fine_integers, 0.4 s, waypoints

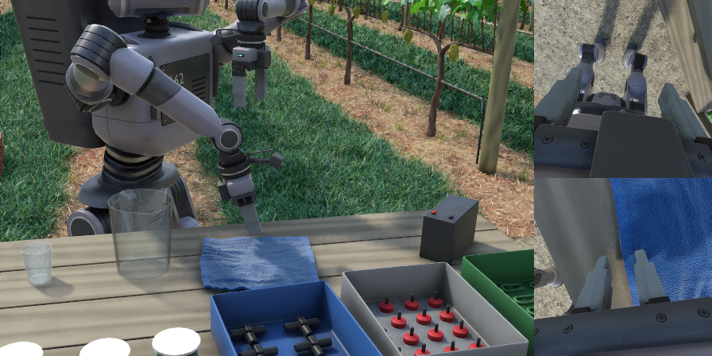R 482 -257 37, 24 16 -96, 54 -84 -1, 30. L 341 -19 248, 0 0 -100, 0 -100 0, 94. Camera 1093 -1405 617, -42 84 -34, 89 46 2
48185,-25746,3651,-28968,-8554,-4223,2957,34131,-1873,24799,31406,22,4,9400

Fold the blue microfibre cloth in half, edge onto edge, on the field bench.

48390,-26034,1927,-28958,-8520,-4233,2957,34113,-1888,24815,31407,21,3,9400
